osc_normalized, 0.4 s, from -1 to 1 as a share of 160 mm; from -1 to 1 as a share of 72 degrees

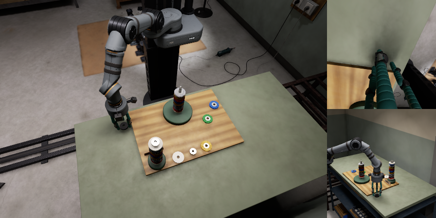R 472 -415 28, 1 0 -100, -57 -82 -1, 55. Base. Camera 1012 -372 914, -53 19 -83, 33 94 0

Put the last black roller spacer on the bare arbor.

[0.003, 0.001, -0.071, -0.005, 0.004, -0.001, 0.38, 0.000, 0.000, 0.000]
